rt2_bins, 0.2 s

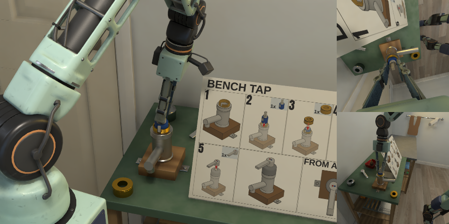R 551 -4 176, -3 21 -98, -99 -13 0, 28. Base. Camera -501 -497 918, 77 35 -54, 40 -91 -2

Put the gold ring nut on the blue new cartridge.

0 127 128 138 128 128 128 203 128 128 128
